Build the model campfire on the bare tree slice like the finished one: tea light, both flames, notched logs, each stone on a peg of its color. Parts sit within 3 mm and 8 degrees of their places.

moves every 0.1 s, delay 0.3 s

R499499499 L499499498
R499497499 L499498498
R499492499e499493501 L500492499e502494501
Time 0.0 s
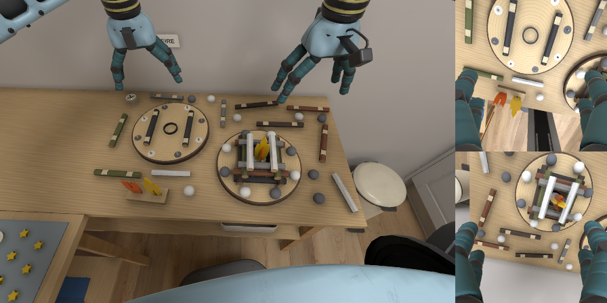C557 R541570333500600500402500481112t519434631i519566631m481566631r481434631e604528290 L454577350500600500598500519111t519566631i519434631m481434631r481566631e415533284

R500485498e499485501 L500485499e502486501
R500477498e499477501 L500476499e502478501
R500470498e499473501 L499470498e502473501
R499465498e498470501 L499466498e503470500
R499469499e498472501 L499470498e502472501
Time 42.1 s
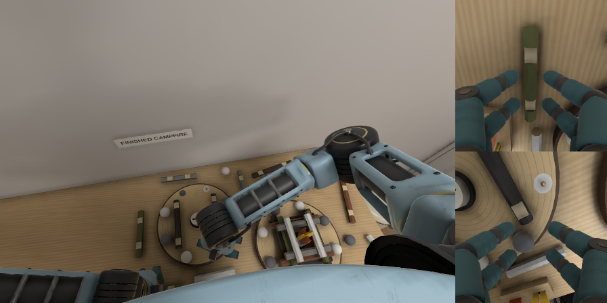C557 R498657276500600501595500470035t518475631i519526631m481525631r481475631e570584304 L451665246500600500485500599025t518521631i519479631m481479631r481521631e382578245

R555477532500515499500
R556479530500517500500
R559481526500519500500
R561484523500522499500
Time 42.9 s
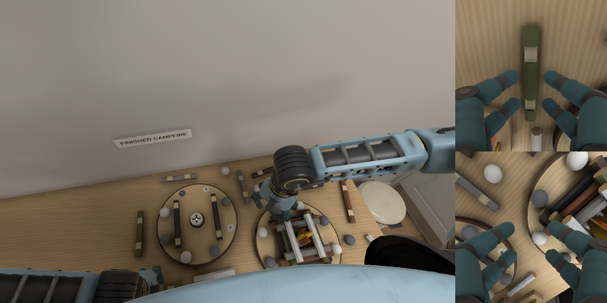C557 R535641298500600500576501435035t518475631i519526631m481525631r481475631e610564286 L451665246500600500485500599025t518521631i519479631m481479631r481521631e382578245

R564512486500533500500
R563514481500531499500
R561514477499528499500e512477447
R559514473500524499500
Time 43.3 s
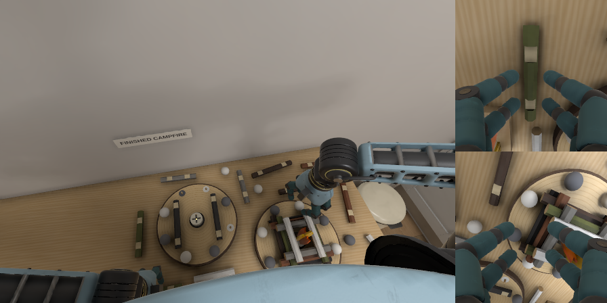C557 R558643298499600500548501412035t518475631i519526631m481525631r481475631e622555265 L451665246500600500485500599025t518521631i519479631m481479631r481521631e381578245

R556514467500517500500
R551517464500511499500
R542528467500507499500
R531538474
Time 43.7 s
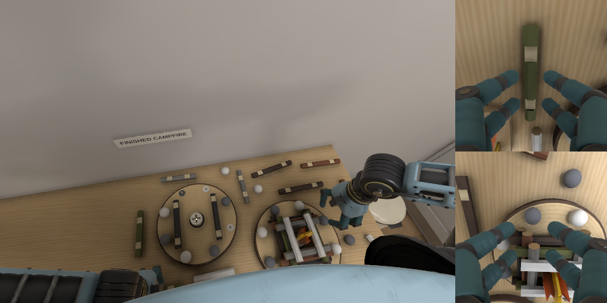C557 R579648291499600500517500401035t518475631i519526631m481525631r481475631e625546247 L451665246500600500485500599025t518521631i519479631m481479631r481521631e381578245

R519540483499502500500
R509533491
R503520497
hold
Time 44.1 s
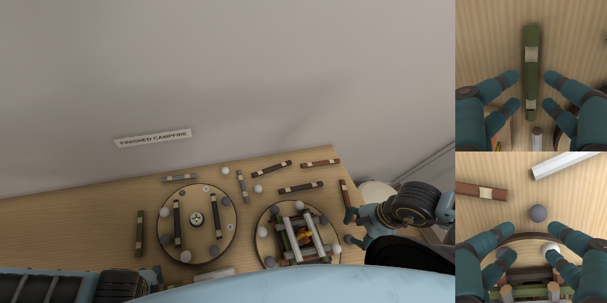C557 R593658281500600500508500400035t518475631i519526631m481525631r481475631e625544245 L451665246500600500485500599025t518521631i519479631m481479631r481521631e381578246

hold
hold
hold
hold
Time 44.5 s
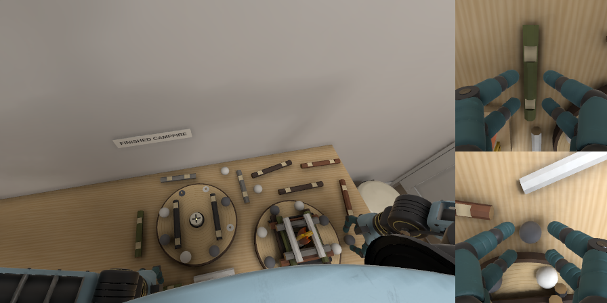C557 R595665279499600499508499400035t518475631i519526631m481525631r481475631e625547248 L451665246500600500485500599025t518521631i519479631m481479631r481521631e381578245

hold
hold
R498499500
hold
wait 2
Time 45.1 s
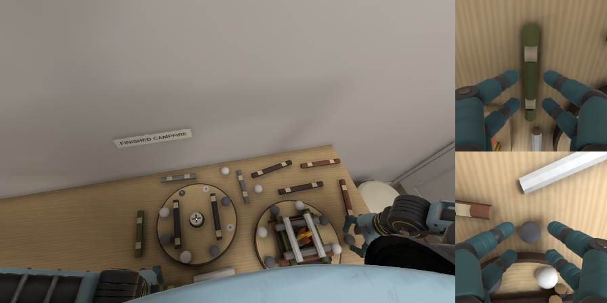C557 R595665279500600499508499400035t518475631i519526631m481525631r481475631e625547248 L451665246500600500485500599025t518521631i519479631m481479631r481521631e381578245

R500508499t500505500i500496500m500496500r500505500
R500515499501500500500
R500518499t500505500i500496500m500496500r500505500
R499516500t500505500i500496500m500496500r500505500
R500510499t500505500i500496500m500496500r500505500
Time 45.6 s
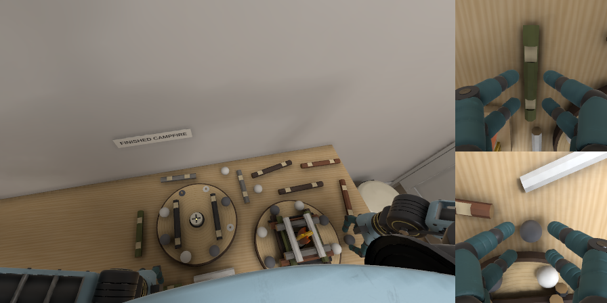C557 R594666279499600499508499400031t518477631i519524631m481523631r481477631e625548250 L451665246500600500485500599025t518521631i519479631m481479631r481521631e381578245

R499505499t500505500i500496500m500496500r500505500
R500501499t500505500i500496500m500496500r500505500
Rt500505500i500496500m500496500r500505500
Rt500505500i500496500m500496500r500505500
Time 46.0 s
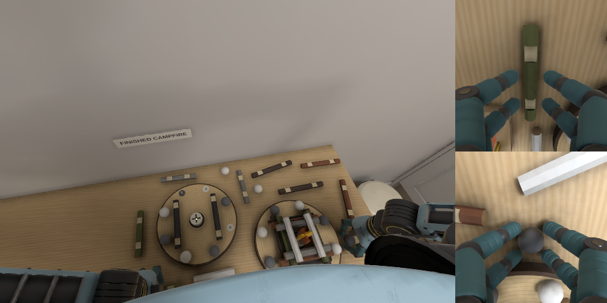C557 R594671279499600500508500400020t518483631i519519631m481519631r481483631e625551254 L451665246500600500485500599025t518521631i519479631m481479631r481521631e381578245

Rt500505500i500496500m500496500r500505500
Rt500505500i500496500m500496500r500505500
Rt500503500i500496500m500498500r500505500
Rt500502499i500498499m500497499r500503499
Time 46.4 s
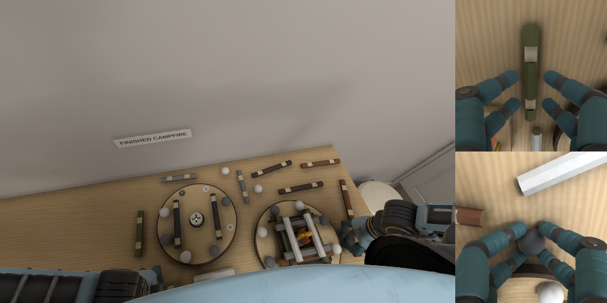C557 R594672279500600500508500400010t518489631i519515631m481514631r481488631e625551254 L451665246500600500485500599025t518521631i519479631m481479631r481521631e381578245

R499498500t500504498i500493497m500492497r500507497
R499487501t500507496i500489495m500488495r500511494
R498474505
R496463518500501500500
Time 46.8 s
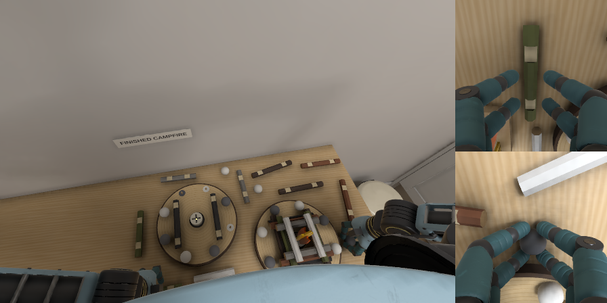C557 R594672279500600500508500400006t518491631i519514631m481513631r481490632e625551254 L451665246500600500485500599025t518521631i519479631m481479631r481521631e381578245

R493461533500502500500t500505498m500491496r500509496
R489469548500502500500
R484481558500502500500
R473492558500503500500
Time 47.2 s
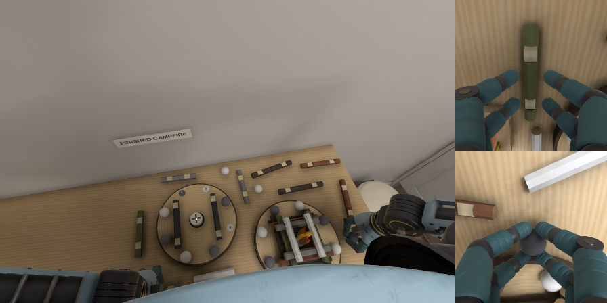C557 R594663283500600500507500400003t519493630i519512630m481511630r481492630e625546249 L451665246500600500485500599025t518521631i519479631m481479631r481521631e381578245

R461498553500504500500
R449500541500505500500
R440500531501506500500
R435500521501506500500e479522548
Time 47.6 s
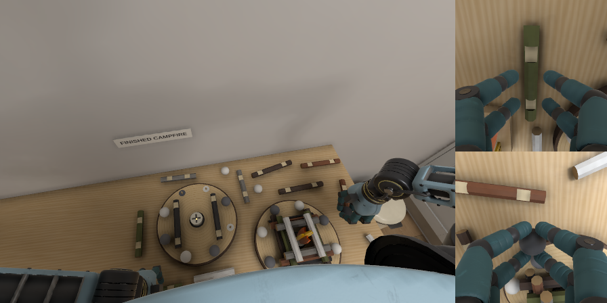C557 R587657302500600500504500400000t519494630i519511630m481509629r481493630e624552260 L451665246500600500485500599025t518521631i519479631m481479631r481521631e381578245

R433500515501506500500e474521548
R433501510501506500500e470518548
R432501507501506500500e466520545
R432501503500506500500e463520542
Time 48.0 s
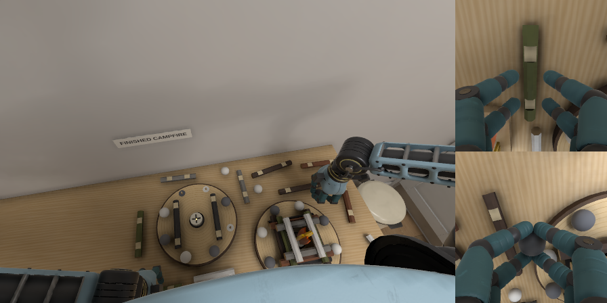C557 R567657313500600500497500400000t520494629i519510629m481508629r481494630e617561277 L451665246500600500485500599025t518521631i519479631m481479631r481521631e382578245

R431500502500506501500e458521539
R431500500500505501500
R431501500501505501500
R431501500501505501500
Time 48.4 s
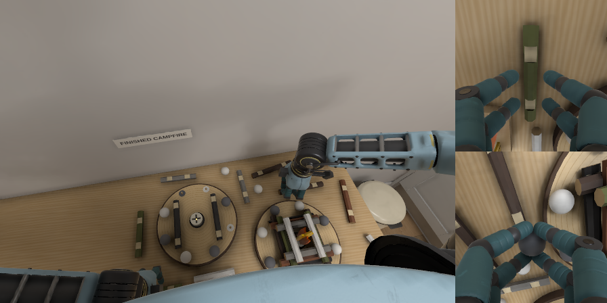C557 R543658315501600500490500401000t520494629i519510629m481508629r481494630e604568292 L451665246500600500485500599025t518521631i519479631m481479631r481521631e382578245

R432501499500506501500
R432500499500506501500
R432500499500506500500e439513517
R432500500501505500500
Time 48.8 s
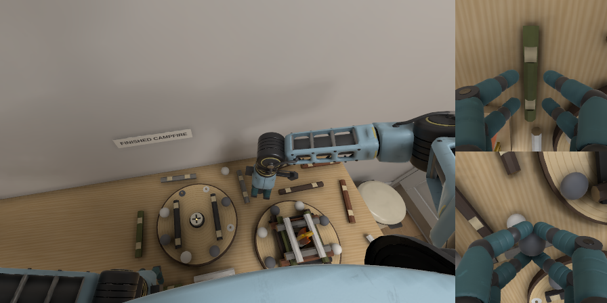C557 R520658316500600500483500401000t520494629i519510629m481508629r481494630e586575302 L451665246500600500485500599025t518521631i519479631m481479631r481521631e382578245

R432501500501505501500
R432501500501505501500
R433501500501506501500
R434502500501506501500
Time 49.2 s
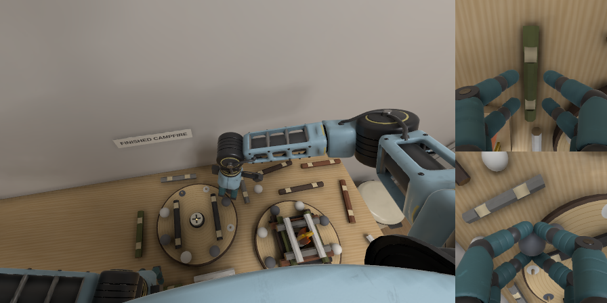C557 R496659316501600500477500403000t520494629i519510629m481508629r481494630e565580307 L451665246500600500485500599025t518521631i519479631m481479631r481521631e382578245

R438503500501505501500
R451507500501504501500
R467509500
R484508500
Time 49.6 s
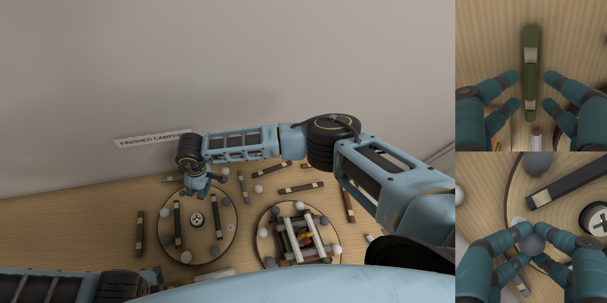C557 R472660316501600500470500405000t520494629i519510629m481508629r481494630e542582304 L451665246500600500485500599025t518521631i519479631m481479631r481521631e382578245

hold
hold
hold
hold
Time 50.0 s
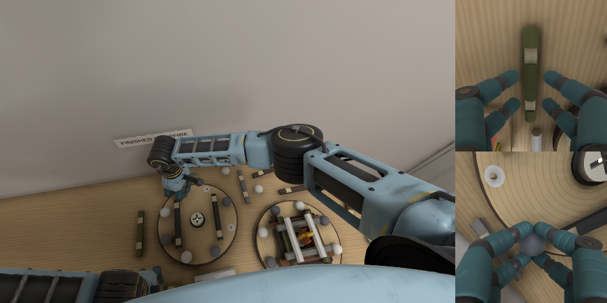C557 R461662316501600500467500405000t520494629i519510629m481508629r481494630e532583300 L451665246500600500485500599025t518521631i519479631m481479631r481521631e383578245

hold
hold
hold
R502499500
hold
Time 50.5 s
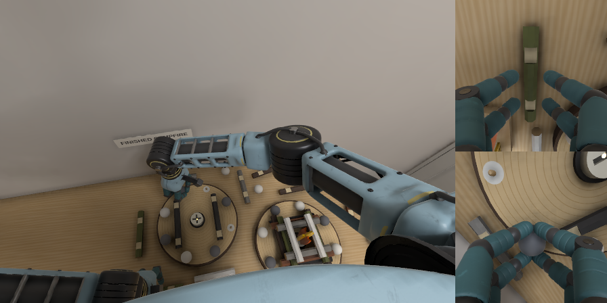C557 R461662316500600500467500405000t520494629i519510629m481508629r481494630e532583300 L451665246500600500485500599025t518521631i519479631m481479631r481521631e382578245

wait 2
R501505498
R501509498
R501512498
R501510499
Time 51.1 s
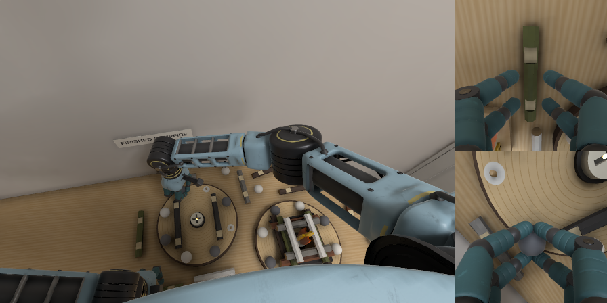C557 R461663316500600500467500405000t520494629i519510629m481508629r481494630e532584300 L451665246500600500485500599025t518521631i519479631m481479631r481521631e382578245

hold
hold
hold
hold
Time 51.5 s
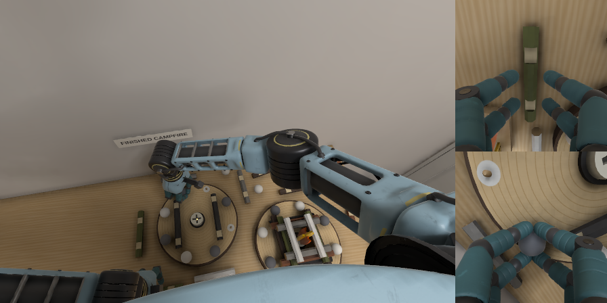C557 R461666316500600500467500405000t520494629i519510629m481508629r481494630e531585299 L451665246500600500485500599025t518521631i519479631m481479631r481521631e382578245

Rt499503499i500494498m500495498r500506497
Rt499496500i500500499m500502500r500498499
Rt499488501i500507501m500509502r500489501
R501498500t499486501i500510501m500512502r500487501
R501497500t499487502i500510502m500512502r500487502
R502494499500501500500t500493501m500507501r500492501
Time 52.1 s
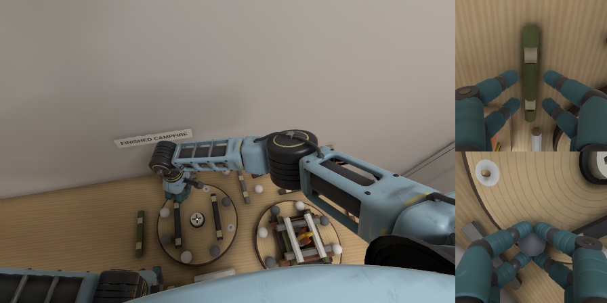C557 R461667316500600500467500405005t519490630i519512630m481510629r481491630e531585299 L451665246500600500485500599025t518521631i519479631m481479631r481521631e382578245

R506486499500503500500t500498500i500502500m500503500r500497500
R513478499501506500500
R530478498501515501500t500501500
R548483499502525501500
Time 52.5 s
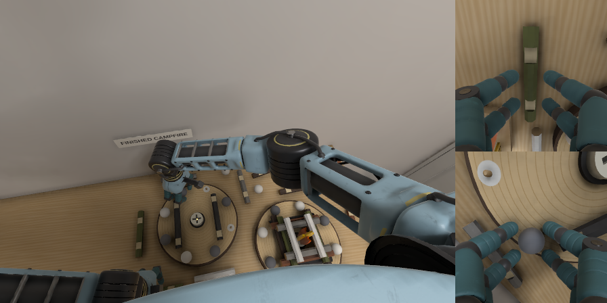C557 R461665316500600500466501406026t519478631i519521631m481521631r481479631e532584300 L451665246500600500485500599025t518521631i519479631m481479631r481521631e382578245

R562492503503534502500
R566497511503539502500
R560500526503542502500
R550501540503542503500
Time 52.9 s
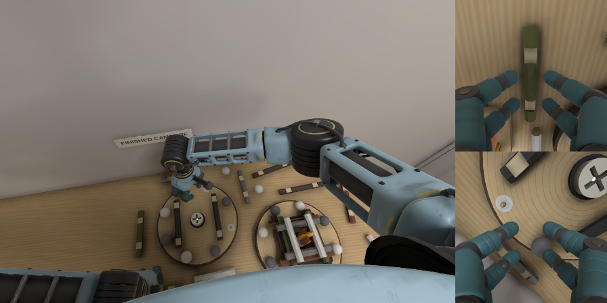C557 R475658316499600504444502417025t519479631i519520631m481521631r481479631e549583305 L451665246500600500485500599025t518521631i519479631m481479631r481521631e382578245

R539504550503539503500
R530509551503534503500
R520515539502524502500
R512518524501515501500
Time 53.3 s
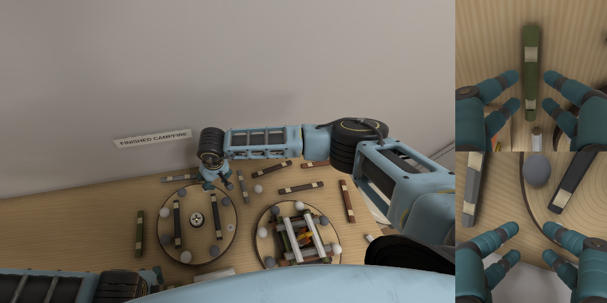C557 R492659328498600508411502454025t519479631i519520631m481521631r481479631e565583305 L451665246500600500485500599025t518521631i519479631m481479631r481521631e382578245

R506513511
hold
hold
R501500499501500500500
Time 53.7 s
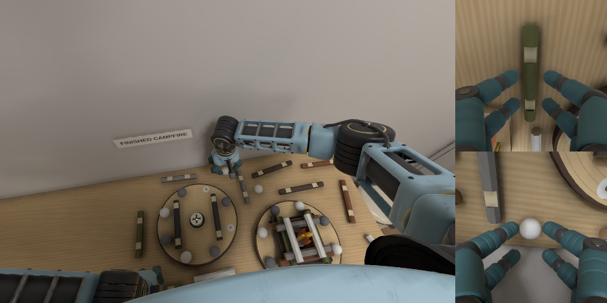C557 R498664339498600509403501475025t519479631i519520631m481521631r481479631e565585304 L451665246500600500485500599025t518521631i519479631m481479631r481521631e382578245

hold
hold
R499510499t500505499i500496500m500496500r500504500
R499519499t500505499
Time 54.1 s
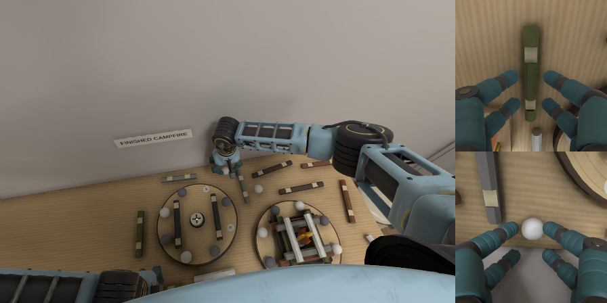C557 R498665340498599510403501476025t519479631i519520631m481521631r481479631e565585304 L451665246500600500485500599025t518521631i519479631m481479631r481521631e382578245

R499521498t500505500m500496500r500504500
R499514499t500504500i500496500m500496500r500504500
R500507499t500504500i500496500m500496500r500504500
Rt500504500m500496500r500504500
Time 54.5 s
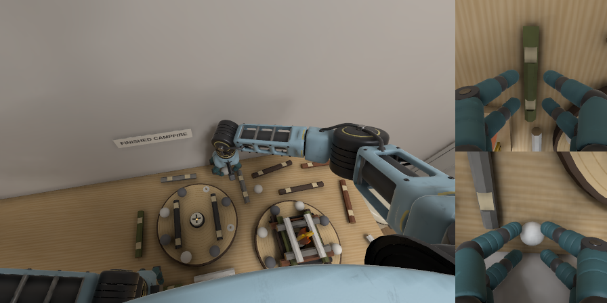C557 R498670339499599510403501476017t519484631i519517631m481518631r481483631e563587303 L451665246500600500485500599025t518521631i519479631m481479631r481521631e382578245

Rt500504500i500496500m500496500r500504500
Rt500504500i500496500m500496500r500504500
Rt500504500m500495500r500504500
R500498499500499501500t500505500i500496500m500495500r500499500
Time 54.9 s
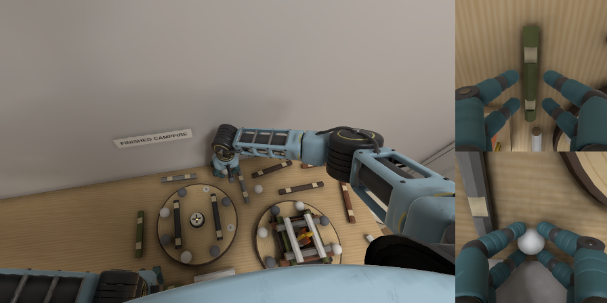C557 R497672339499599510403501476008t519488631i519513631m481514631r481487631e562588303 L451665246500600500485500599025t518521631i519479631m481479631r481521631e382578245

R499491497500498501500t500505500i500496500m500500499r500499500e503494504
R496483494500494500500t500501500i500495500m500500499
R489478485500485500500i500495500
R482477476500475500500i500494500
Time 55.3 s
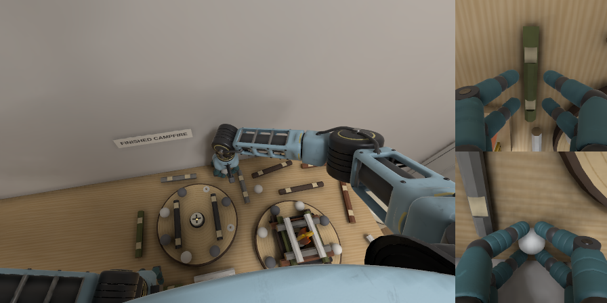C557 R497671339498599510403500475003t519492632i519511631m481512632r481487631e563587303 L451665246500600500485500599025t518521631i519479631m481479631r481521631e382578245

R475480468500467500500t500506498i500495497m500495498r500505498
R472484465500463500500t500509496i500491495m500490496r500511496
R473490465500464499500t500510496i500490494m500488495r500513495
R476494468500468500500
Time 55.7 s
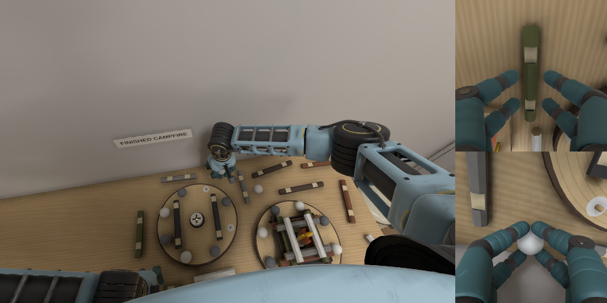C557 R492663332495599510412501452000t519492632i519507632m481512631r481487631e563584305 L451665246500600500485500599025t518521631i519479631m481479631r481521631e382578245

R482500476500476500500m500489496
R489504484499484500500t499502499i500496498m500493497r500507497
R495505492499492500500
hold
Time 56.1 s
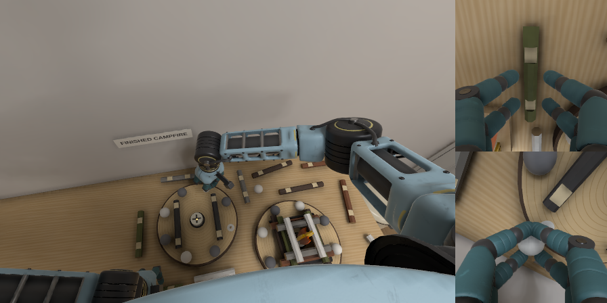C557 R483661322493599508438501422000t519497629i519504629m481511630r481489631e559584306 L451665246500600500485500599025t518521631i519479631m481479631r481521631e382578245

R500500498500499501500i500496498
hold
hold
R501505499
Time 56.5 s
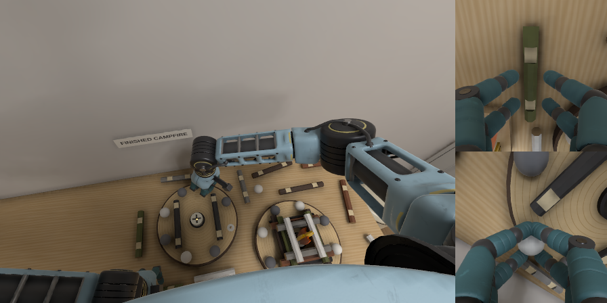C557 R481662320492599506444501417000t519497630i519505630m481511630r481488631e558584305 L451665246500600500485500599025t518521631i519479631m481479631r481521631e382578245

R501510499
R500512499
R500510499
R500506500
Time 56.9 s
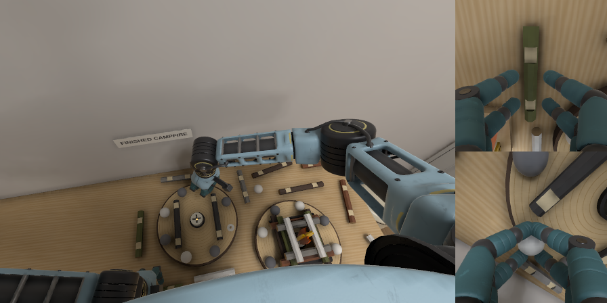C557 R481664320492599506444500417000t519497630i519505630m481511630r481488631e558585305 L451665246500600500485500599025t518521631i519479631m481479631r481521631e382578245

hold
Rt499503499i500495498m500492497r500509497
Ri500494497m500490496r500510496
Rt499504498i500493497m500489496r500511496
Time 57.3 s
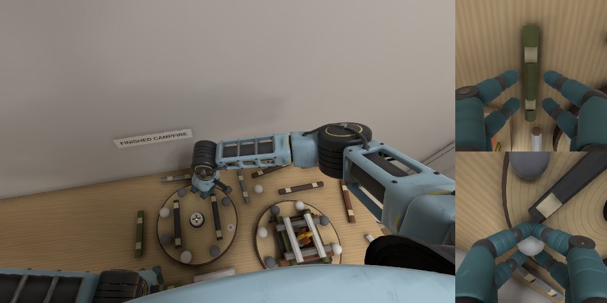C557 R481666320492599506444500417000t519497629i519505629m481511630r481488631e557586305 L451665246500600500485500599025t518521631i519479631m481479631r481521631e382578245

hold
R501500500t499499500i500498499m500494498r500506498
Rt499489502i500508501m500503500r500497500
Rt499483502i500515502m500509500r500492500
R501499500t499483501i500516502m500510500r500491500
R501498500t500486501i500515501m500509500r500491500
R501495500t500491500i500511500m500504500r500496500
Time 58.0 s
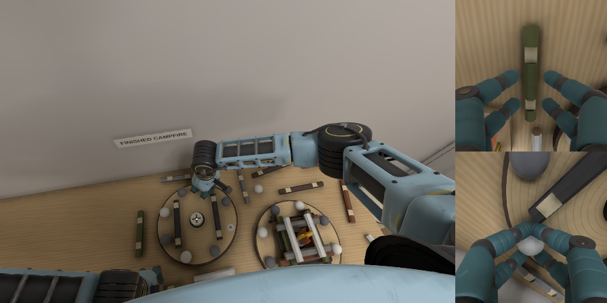C557 R481666320492599506444500417000t519492630i519507629m481512631r481487631e557586305 L451665246500600500485500599025t518521631i519479631m481479631r481521631e382578245

R503487499500499500500t500498500i500508500m500501500r500499500
R509479499500498500500t500502500i500500501
R524480500500493499500t500503500i500497500
R541486501499487497500i500496500
